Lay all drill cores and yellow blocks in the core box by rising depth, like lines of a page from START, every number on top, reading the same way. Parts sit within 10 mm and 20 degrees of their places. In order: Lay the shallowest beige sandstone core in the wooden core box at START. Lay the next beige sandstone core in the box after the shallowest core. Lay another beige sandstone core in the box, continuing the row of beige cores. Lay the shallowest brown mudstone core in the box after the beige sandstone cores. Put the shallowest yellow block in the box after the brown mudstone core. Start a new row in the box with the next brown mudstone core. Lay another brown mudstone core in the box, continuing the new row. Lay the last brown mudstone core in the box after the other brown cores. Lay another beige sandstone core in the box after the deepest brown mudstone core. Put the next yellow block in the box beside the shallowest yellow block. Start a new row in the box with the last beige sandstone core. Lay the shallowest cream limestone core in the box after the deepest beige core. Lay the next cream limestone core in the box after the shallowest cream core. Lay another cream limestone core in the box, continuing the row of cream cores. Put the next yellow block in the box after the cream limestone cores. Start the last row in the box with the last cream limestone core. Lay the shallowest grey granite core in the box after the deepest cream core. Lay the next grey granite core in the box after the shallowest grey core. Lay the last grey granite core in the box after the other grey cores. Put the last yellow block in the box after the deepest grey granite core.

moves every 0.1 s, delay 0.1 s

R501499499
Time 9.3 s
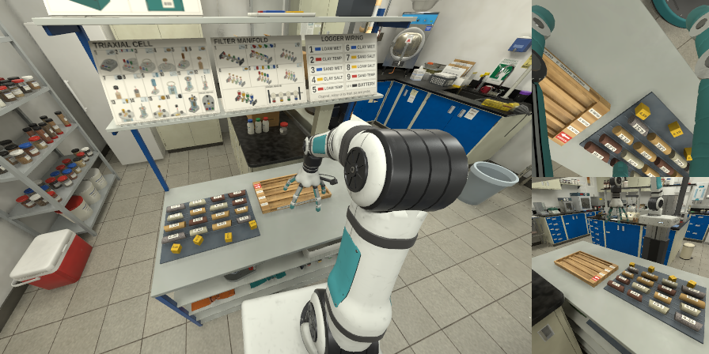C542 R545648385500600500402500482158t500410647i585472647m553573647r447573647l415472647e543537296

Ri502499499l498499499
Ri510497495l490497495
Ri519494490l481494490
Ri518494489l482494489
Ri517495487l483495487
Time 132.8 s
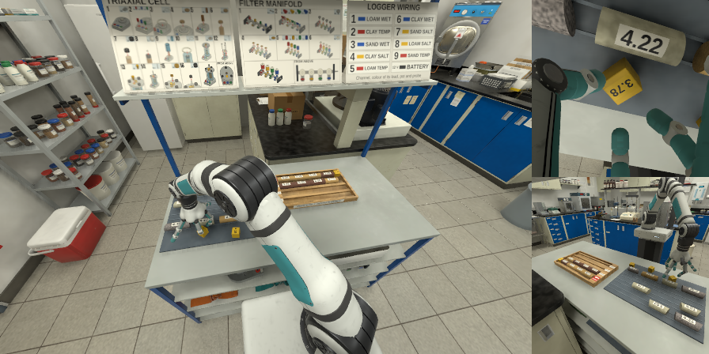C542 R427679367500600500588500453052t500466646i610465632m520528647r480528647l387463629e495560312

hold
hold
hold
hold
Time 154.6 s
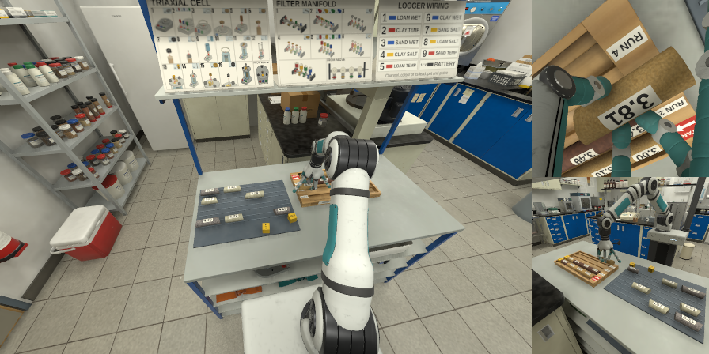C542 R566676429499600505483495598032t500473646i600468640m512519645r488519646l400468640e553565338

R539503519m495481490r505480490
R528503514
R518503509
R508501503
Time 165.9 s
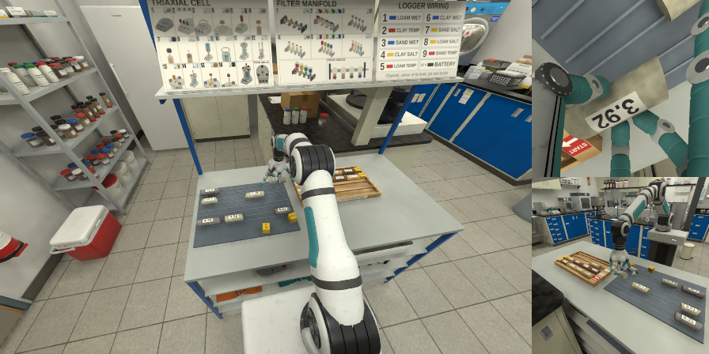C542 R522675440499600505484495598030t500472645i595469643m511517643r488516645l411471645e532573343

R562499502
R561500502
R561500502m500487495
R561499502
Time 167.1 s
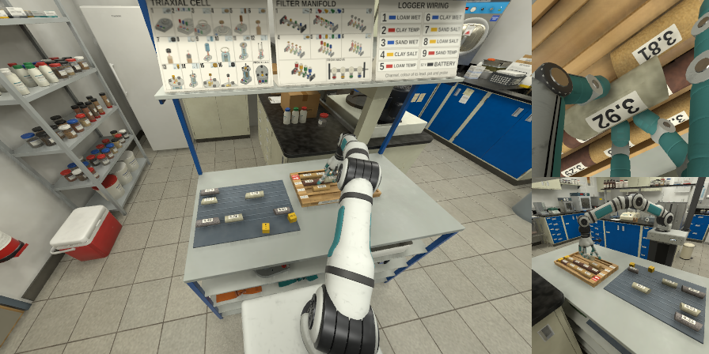C542 R602676443499600505484495599030t500472645i595469643m511517644r488516645l411471645e568587347

R535504501
R522503500
R509500499t499523487m501488495
hold
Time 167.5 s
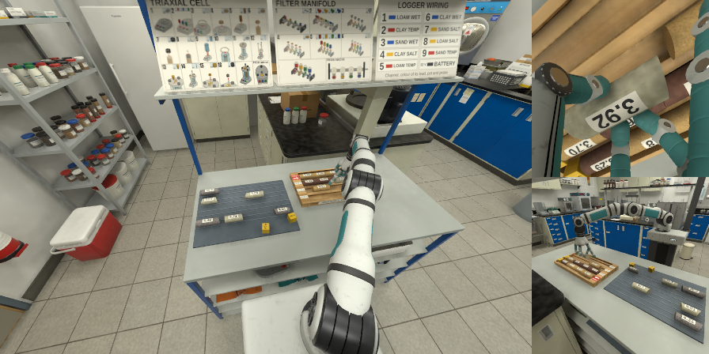C543 R616679444499600505484495599030t500472645i595469643m511517643r488516645l411471645e576600348

hold
hold
Rm502488496r502480490
hold
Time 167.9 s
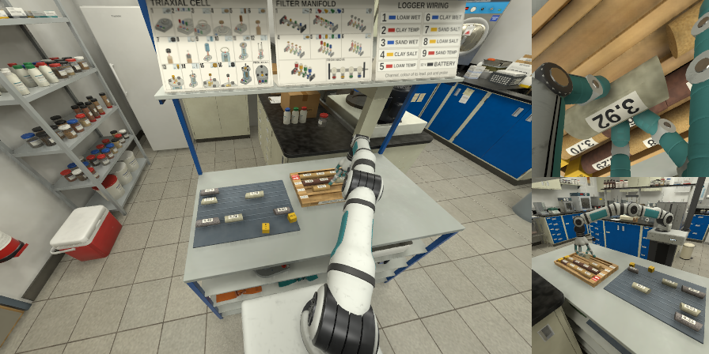C542 R616679444499600505484495599030t500472645i595469643m512517643r488516645l411471645e576600348

R498498499
R497498499
hold
hold
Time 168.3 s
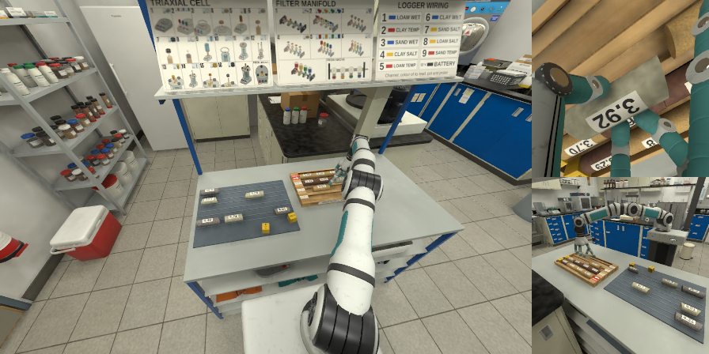C542 R616679444499600505484495599030t500472645i595469643m512517644r488516645l411471645e576600348

hold
R496506499499500500500
R492514499497499500500
R490519499497499499500t499523487m503488495r501479489
R491519498
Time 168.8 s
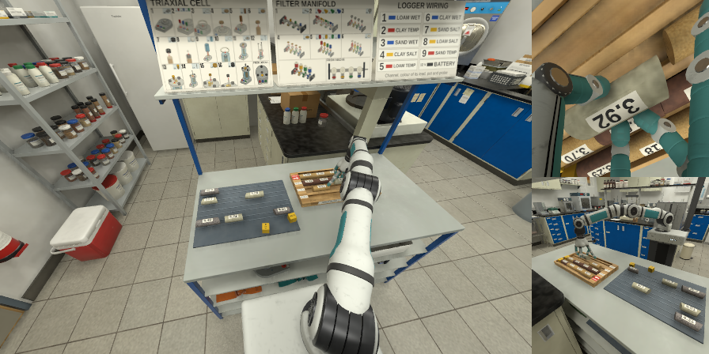C542 R614682444499600503483497598030t500472645i595469643m512517644r488516645l411471645e575603350

R490517497
R489514497
R487507497
R485501496
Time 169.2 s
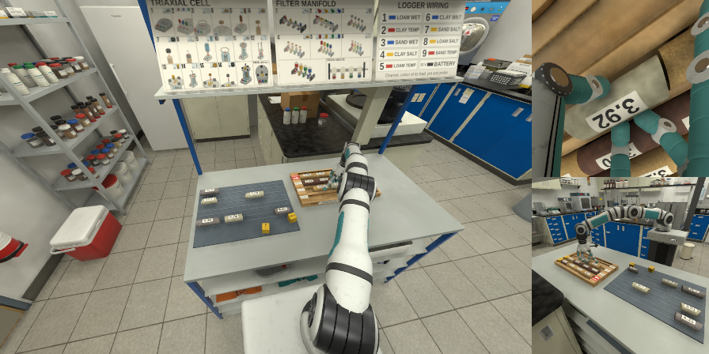C542 R610691444500600502483498598030t500472645i595469643m512517644r488516645l411471645e573604350

R483498496
R482498495
R483498496
R484498496
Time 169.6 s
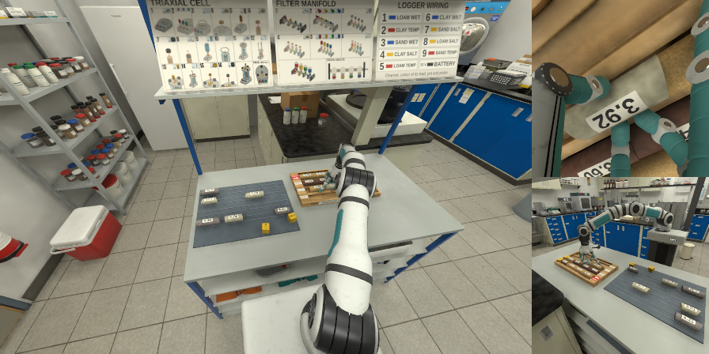C542 R603692443500600502483498598030t500472645i595469643m512517644r488516645l411471645e570597350

R487499496
R490499498t499523488m503489497r500479490
hold
R498498498
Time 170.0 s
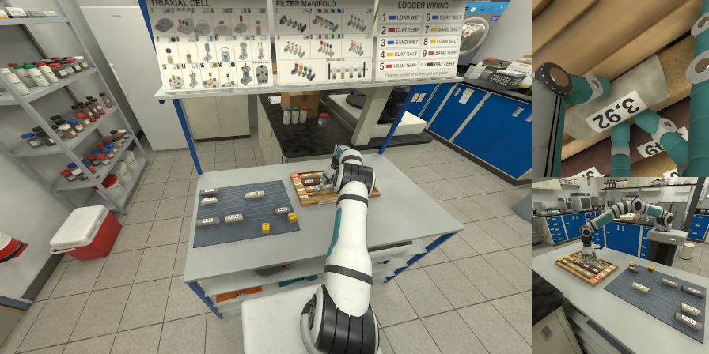C542 R598692442500600502483498598030t500472645i595469643m512517644r488516645l411471645e568593350

hold
Rt499524487m503489496
R499499499t499518490i504499498m499494497r504486492
R499498499t500506497i501500499m501497499r500494498
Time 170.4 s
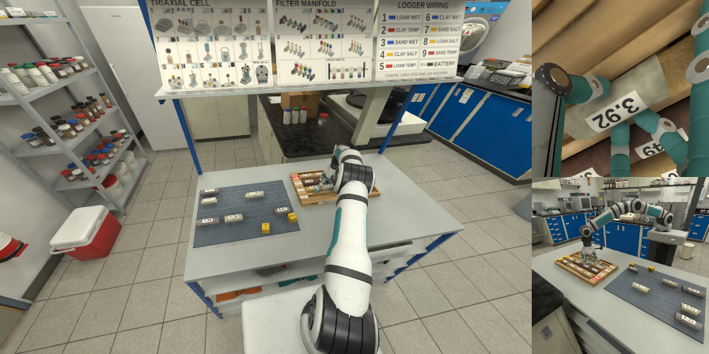C542 R598692442500600502483498598030t500472645i595469643m512517644r488516645l411471645e568593350

Rt500499500i499500500m501500500r499500500
Ri498500501m501500500r499500500
R499497498i497501502m501501500r499500500
R499497498t500500499i498501502m501501500r499500500
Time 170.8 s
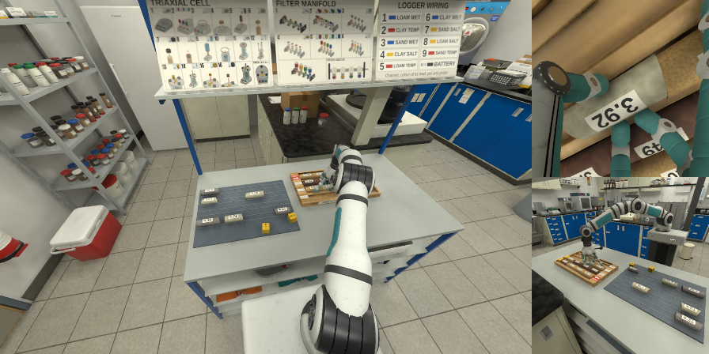C542 R598692442500600502483498598033t500469646i595469643m512518644r488518646l411471645e568593350

R500495499t500497500i502500499m504504501r497503500l496499498
R500489499i505499497
R499480499500499500500i507498496m503504501r497504500l493498496
R492470497500495500500t500499501i512496491m502503501r496505500l488496493
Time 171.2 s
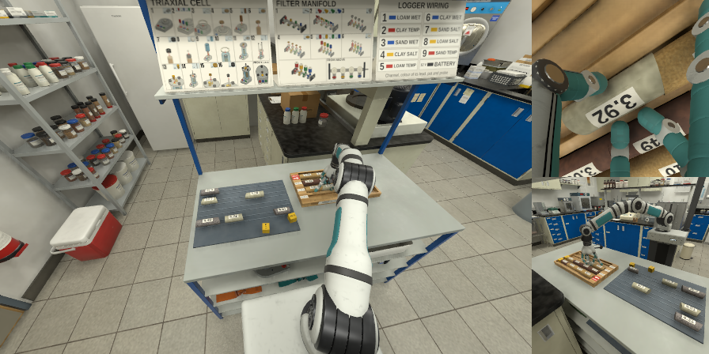C542 R598689442500600502483498598039t500467645i595470643m515521645r485520646l408470644e568592349

R482465495500491500500t500498501i508497494m503504501r496506500l485495490
R464475493500482500500i511496491m503505501r496505501l486495490
R448490491500474500500m503504501l491497492
R441498490499470499500t500501500r499502500l495498495
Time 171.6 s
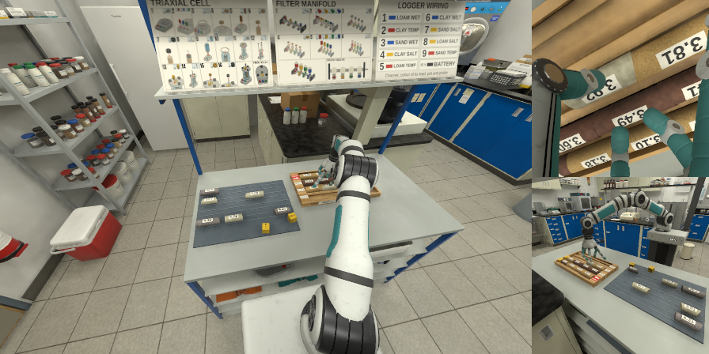C542 R589677441499600502467498594049t500465646i604466637m518525646r481526646l393465634e563582346

R441499489499469499500i504498496l497499497
R441500489500470500500t500501500i503499497r500501500
R442500489500470500500
R442500489500470500500t500499500i503499497
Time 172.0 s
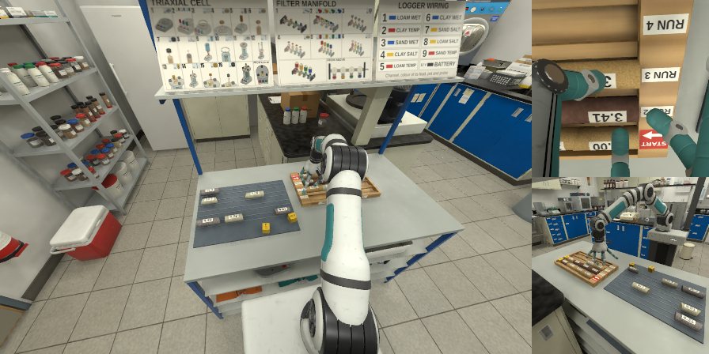C542 R563677436500600502428499570052t500466646i610464632m520528647r480527646l388463629e551572343

R441500489500470500500
R442499489499470500500
R442500490499470500500
R442500490500470501500
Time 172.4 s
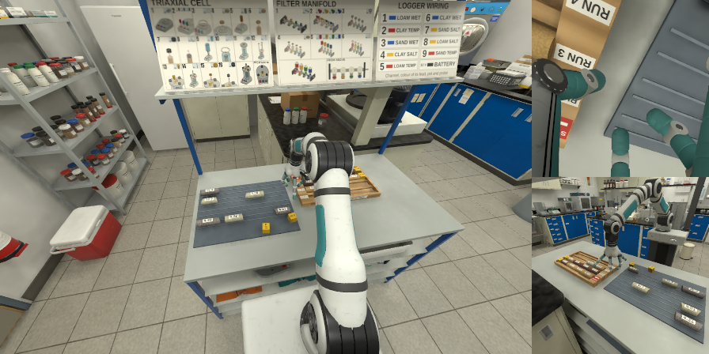C542 R537678432500600501404500530053t500465646i611464631m520528647r480528647l387463629e540568341

R442500490500470501500
R443500489500470500500
R443500489500470500500
R443500489500470500500
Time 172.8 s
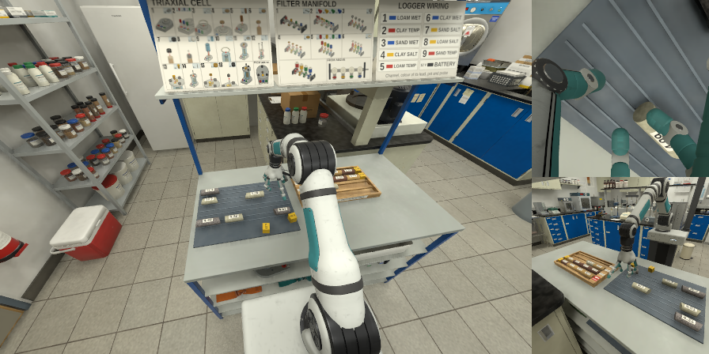C542 R511678428500600501401500483053t500465646i611464631m520528647r480528647l387463629e528567339

R443500490500470500500
R442499490500470501500
R442500489499470501500
R443500489499470500500
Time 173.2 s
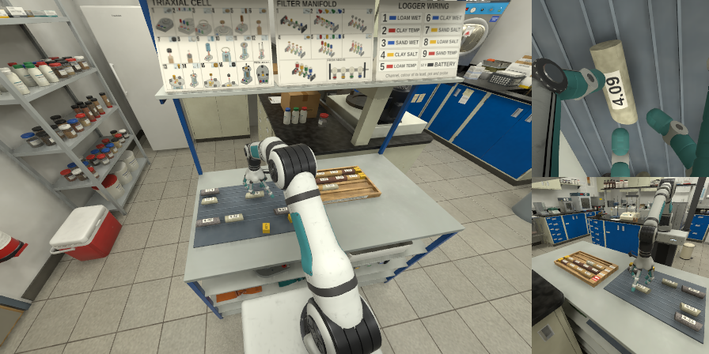C542 R485678424500600501420501440053t500465646i611464631m520528647r480528647l387463629e517570338

R443500490500470500500
R443500490500470501500
R443500489500470501500
R443500489500470501500
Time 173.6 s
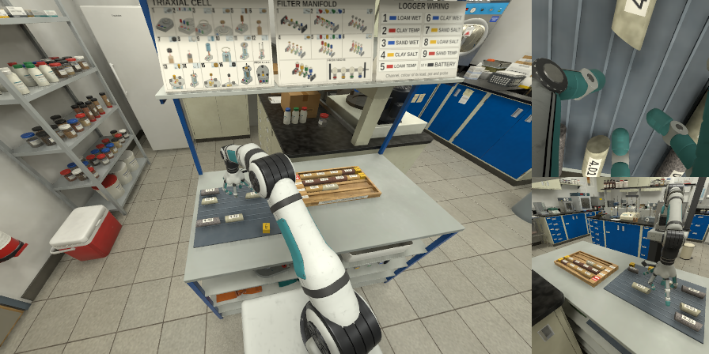C542 R459679420501600500455500411053t500465646i611464631m520528647r480528647l387463629e505577337

R444500490500471501500
R449502491500473501500
R456504492500477501500
R469505493500483500500
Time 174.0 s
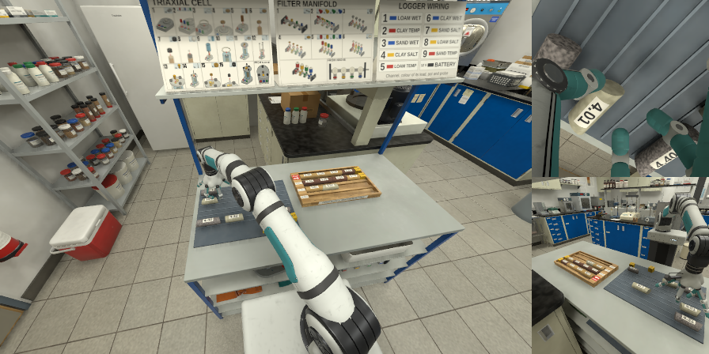C542 R434680416501600500499500400053t500465646i611464631m520528647r480528647l387463629e493590337

R481504495500489500500
R492502498500495501500
hold
hold
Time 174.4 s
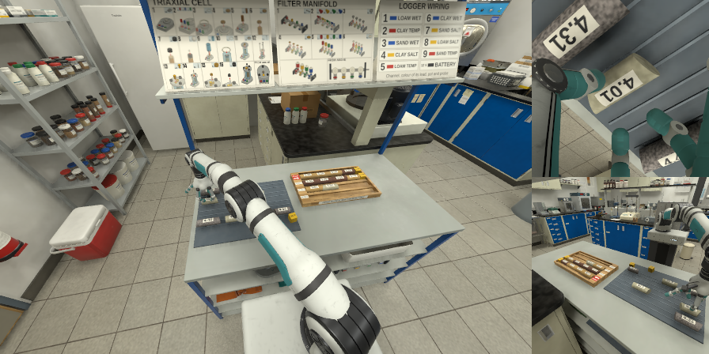C542 R424682414501600499517499402053t500465646i611464631m520528647r480528647l387463629e488600337

hold
hold
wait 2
R503498499
hold
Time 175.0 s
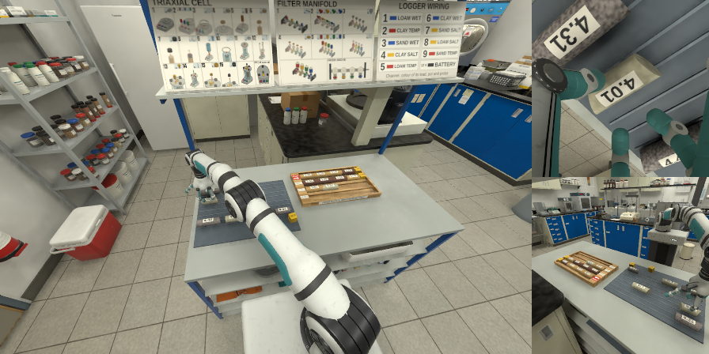C542 R424682414500600499517499401053t500465646i611464631m520528647r480528647l387463629e488600337

hold
R502499498
hold
R502501499
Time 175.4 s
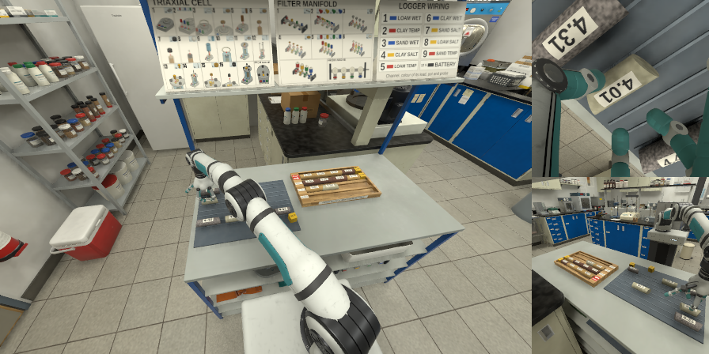C542 R425682414500600499517499401053t500465646i611464631m520528647r480528647l387463629e488599337

R501507499
R501513498
R501517498
R501517499t500502500m499499500r501499500
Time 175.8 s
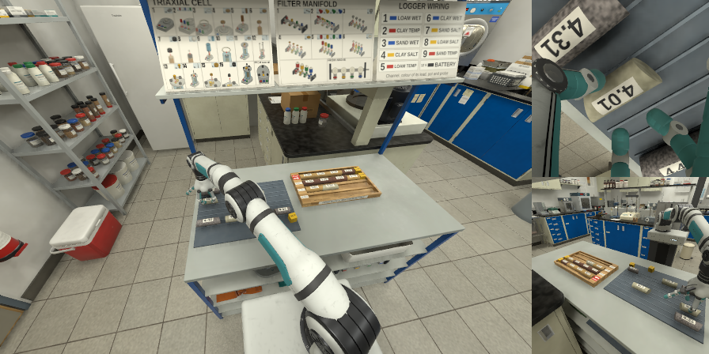C542 R425686414500600499517499401053t500465646i611464631m520528647r480528647l387463629e488601337

R501515499t500503499i501500499m498497499r502497499l501500501
R501510499t500500501i502499498m500499500r500499500l499500500
Rt500502500m499498500r501498500l500500501
Rt500500501m500501500r500500501l500501500
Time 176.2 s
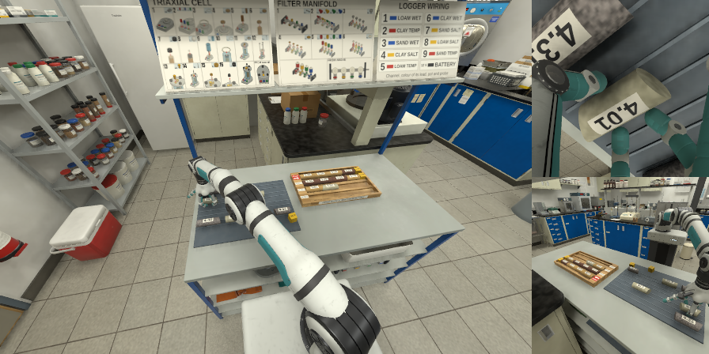C542 R425693414500600499517499401049t500467647i611464631m519526646r481526646l387463629e487605337

Rt500501500m499500500l501500500
R502499499t500504500m498497500r502497500l499500499
Rt500506500m498496500r504495500
Rt500505500m497496500
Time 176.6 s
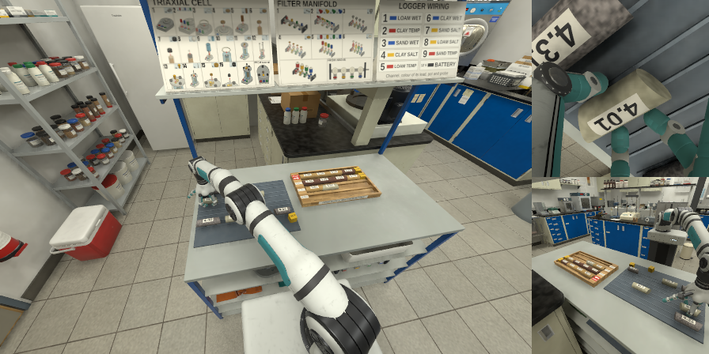C542 R425693414500600499517499401045t500470647i612463629m518525647r482525647l387463629e487605338

Rt500501500m497496500r504495500
Rm497496500r502497499
Rt500502499m500499500r501498499
Rt500511496i499501501m497495497r505493496l502501502
Rt500520491i497501503m492489493r509487493l506502505
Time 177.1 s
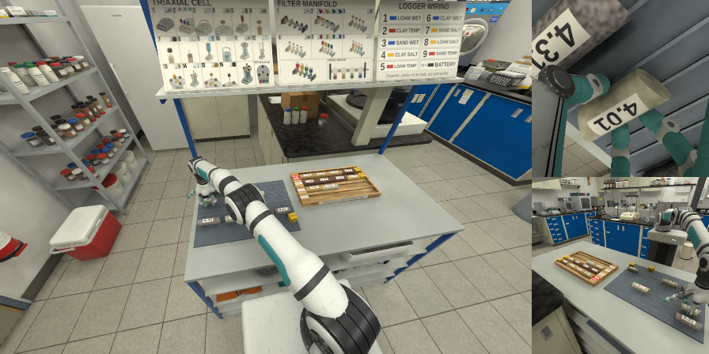C542 R425693414500600499517499401038t500471647i612463629m515521647r485521647l387463629e487605338

Rt500526485i494502505m488483488r513481488
Ri493502506l506502505
Rt500524486i494502505m491483490l506502505
Ri494502505m492483491r510480489l506502505
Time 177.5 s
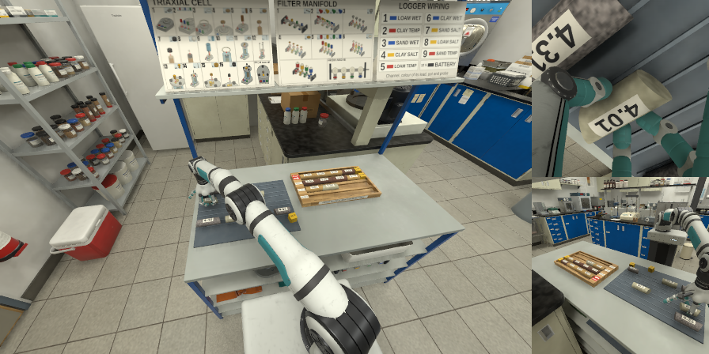C542 R425693414500600499517499401033t500474646i607465635m512520645r487521646l393465634e487605338

Rm493483491r509480489l506502504
Ri497501502l507502504
R501498498m493482491l507502504
R501491498l507502504
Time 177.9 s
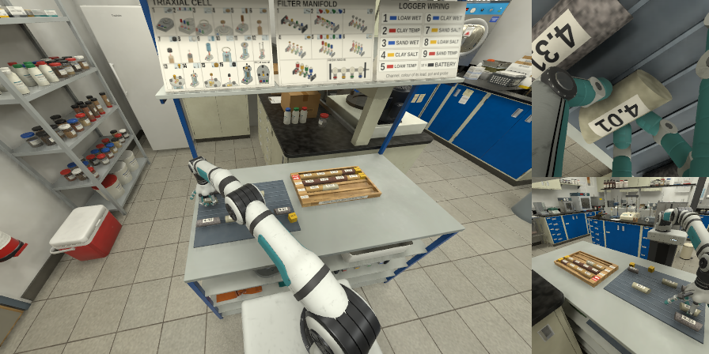C542 R425693414500600499517499401033t500474646i601467639m512520645r488521646l401468639e487605338

R502481499i498501502r508479489l506502503
R504465500501501500500i497501502m493482491l506502503
R507453500501503500500i498501501m494482491
R523460502500513500500i501500499
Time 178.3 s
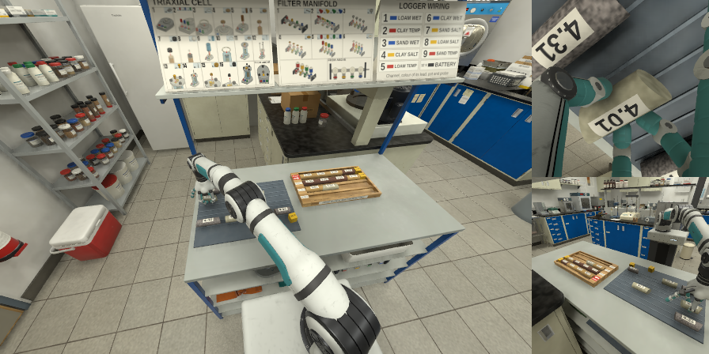C542 R425685414500600500516500401033t500474646i599468641m512520645r487520646l408470643e488600336

R543478505500525500500
R556491508500532500500
R560496509500535500500r507479489l501500501
R562499509500536500500
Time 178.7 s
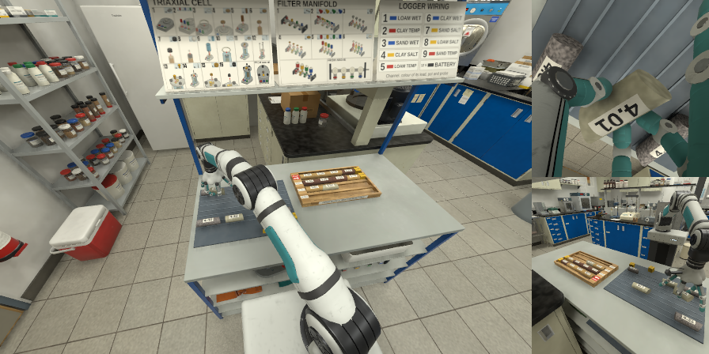C542 R441674417500600500484500401032t500474646i595470643m512520645r487520646l410471644e497583336

R562499509500536500500m495481491
R562499509500536500500r506478489
R563500509500536500500
R563500509500537500500
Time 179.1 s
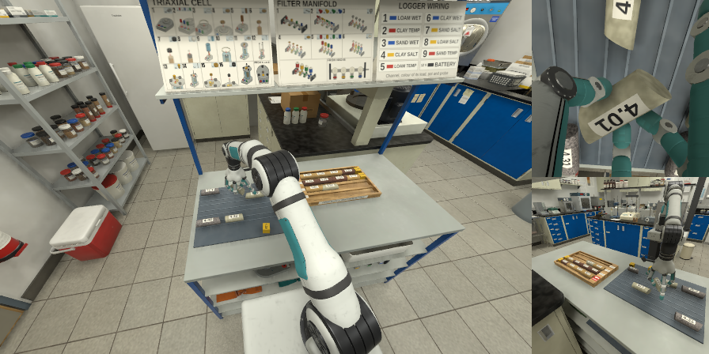C542 R468675421500600500434500425032t500474646i595470643m513520645r487520646l411471645e510572336

R562500509499537499500
R562500509499536499500
R562500509500536500500m496481491
R562499509501536500500
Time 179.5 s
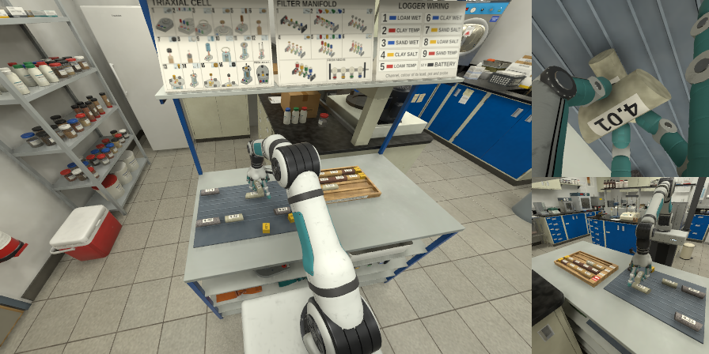C542 R495676425500600499404500473032t500474646i595470643m512519645r487520646l411471645e522568337

R563500509500536499500
R563500509500536499500m497482491r505478489
R562500509500536500500
R562500509500537500500
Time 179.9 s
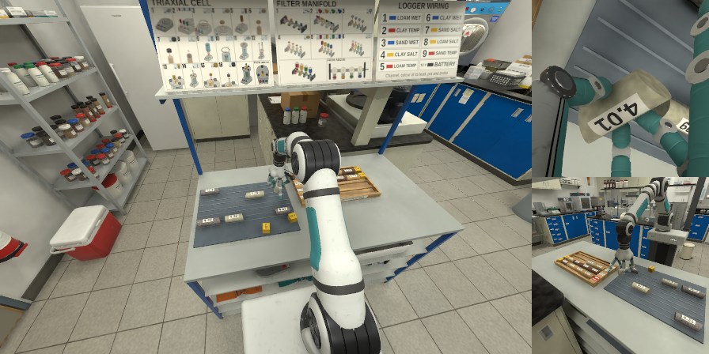C542 R522676429500600500404500528032t500474646i595470643m513519645r487519646l411471645e534567339

R562500509500537499500
R562500509500536499500
R562500510500536500500
R558500508500534500500m498482492r504478489
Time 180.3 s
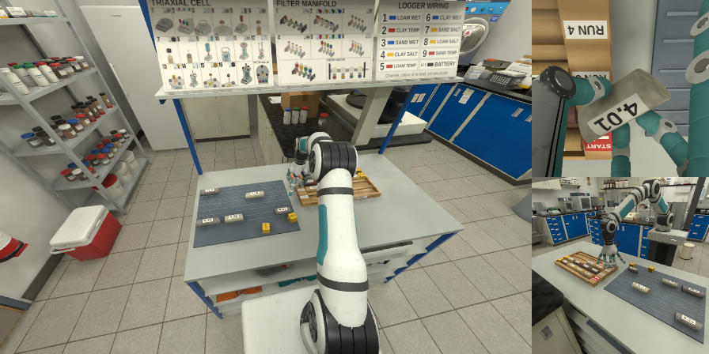C542 R550677434500600500434500575032t500474646i595470643m513519645r487519646l411471645e545570342

R553500507500531499500
R542499506500525499500
R529499504501517500500
R516498502501510500500
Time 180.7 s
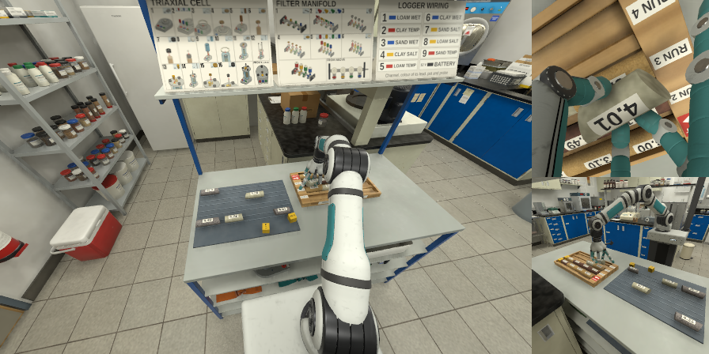C542 R572678437500600499476501597032t500473646i595469643m513519645r486519646l411471645e555576344

Rm499481492
hold
hold
hold
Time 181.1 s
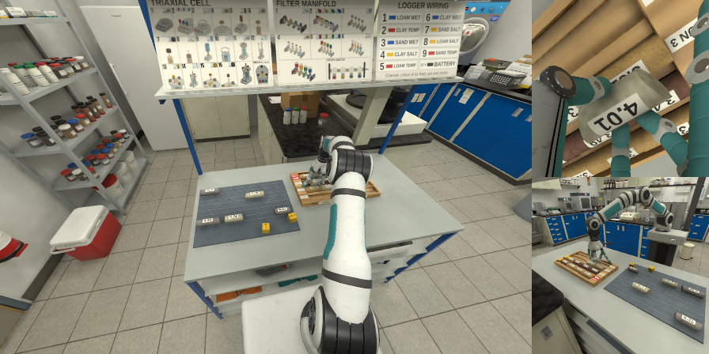C542 R577677438499600500484500599032t500473646i595469643m513519645r487519646l411471645e557577345

Rm500482492r503478489
hold
R499499499
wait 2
R499498498
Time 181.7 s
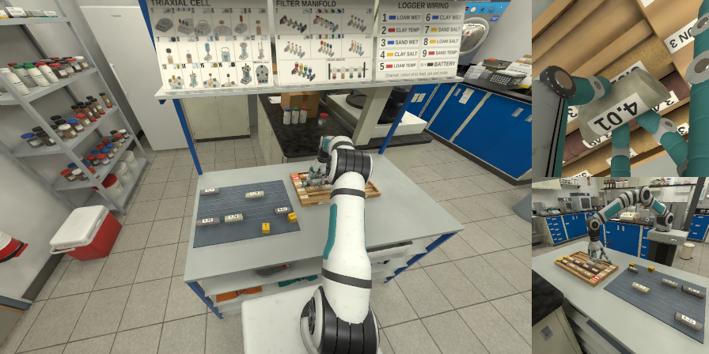C542 R576678438500600500484500599032t500473646i595469643m513519645r487519646l411471645e557577345

B500496500
R500498499m501482492r502478489 B500484500
B499470500
B499457501
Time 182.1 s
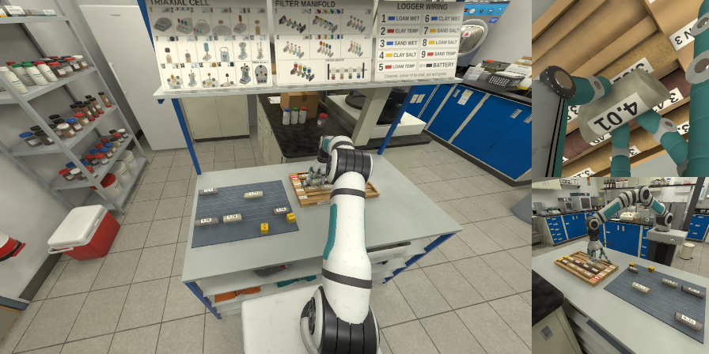C542 R577677438500600500484500599032t500473646i595469643m513518645r487519646l411471645e557576345

B499448501
B499443500
B499443500
Rr501478490 B500447501
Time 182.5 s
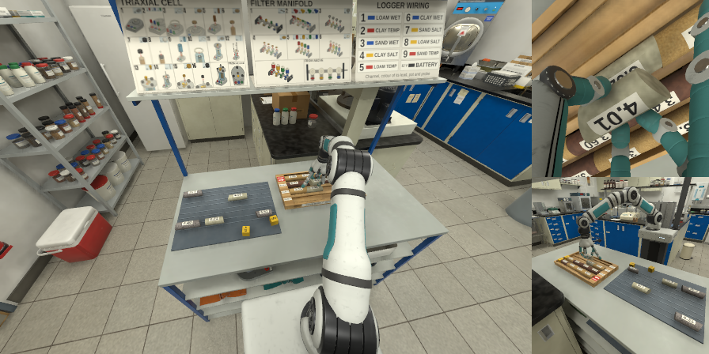C542 R576678438500600500484500599032t500473646i595469643m513518645r487519646l411471645e554577344

B500455501
B499467500
B499482500
Rt500526485m502482493r501478490
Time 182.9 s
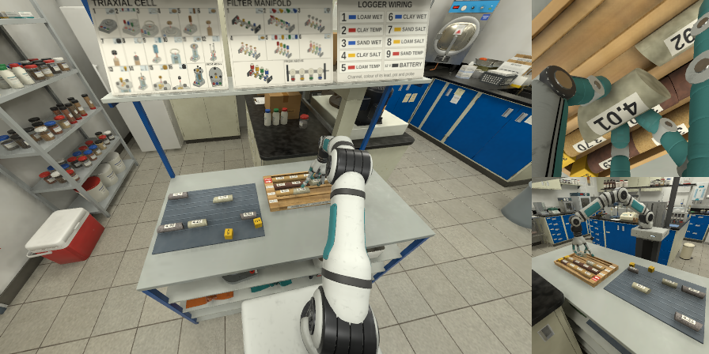C543 R575678438499600500484500599032t500473646i595469643m513518645r486519646l411471645e554577344

R497498499500500499500
R499499499
hold
hold
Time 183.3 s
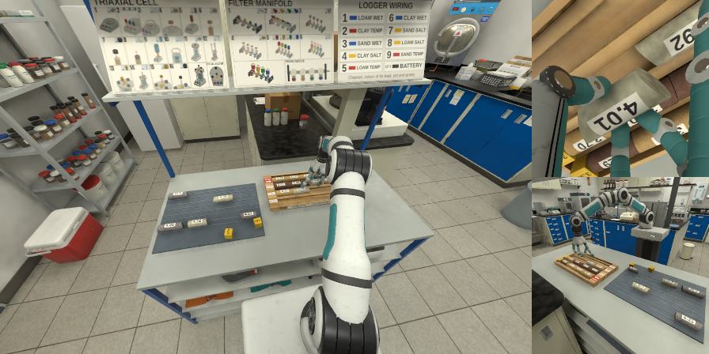C542 R576678438500600500484500599032t500473646i595469643m513518645r486519646l411471645e557577345

hold
hold
Rm503482493r500478490
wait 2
R503507499501500500500
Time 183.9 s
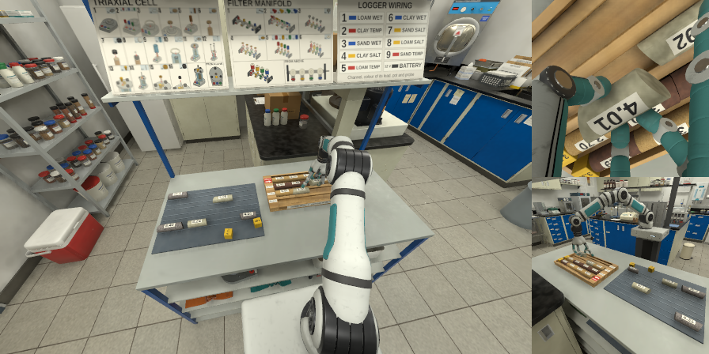C542 R576678438500600500484500599033t500473646i595469643m513518645r486519646l411471645e557577345

R505515500
R502520499501501500500
R497520499
R494520498501500500500
